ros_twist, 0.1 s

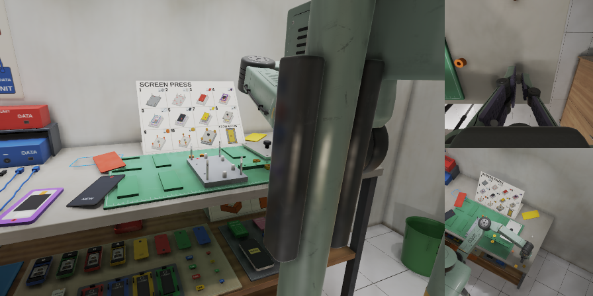R 563 -403 47, 1 0 -100, 2 -100 0, 9. Base. Camera -59 284 284, 90 -33 -28, -34 -94 1

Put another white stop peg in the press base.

twist: {linear: {x: -0.004, y: 0.240, z: 0.027}, angular: {x: 0.00, y: 0.00, z: 0.00}}
gripper: {position: 0.006}
cmd_vel: {linear: {x: 0.000, y: 0.000}, angular: {z: 0.00}}
